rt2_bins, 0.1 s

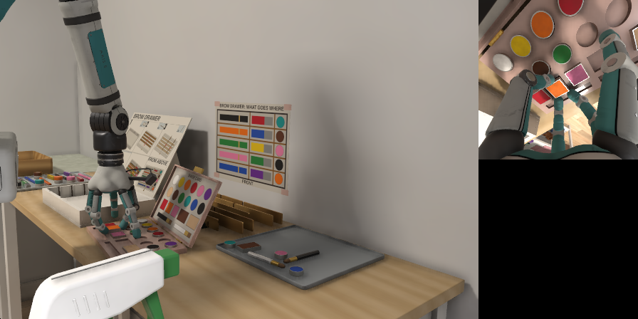R 360 237 27, 0 0 -100, -100 -7 0, 33, tips 0 -24 147, 94 -31 143, 14 21 146, -14 21 147, -93 -30 143. Base. Camera 178 -809 347, 44 88 -15, 90 -44 2

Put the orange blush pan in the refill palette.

0 128 128 129 128 128 128 195 128 128 128 128 128 128 128 128 128 127 129 128 128 128 128 128 128 128
